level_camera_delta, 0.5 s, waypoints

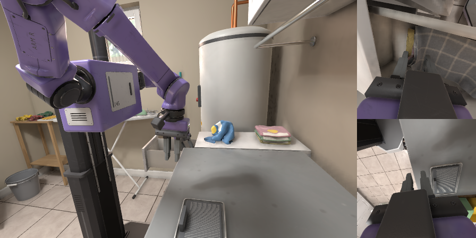R -35 239 466, -9 100 2, 97 9 -23, 21. L 40 446 933, 40 91 -9, -89 40 21, 40. Base. Camera 1222, -2 25 97, 100 6 0

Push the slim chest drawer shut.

R500500500 L475424505508500534500 B500500500
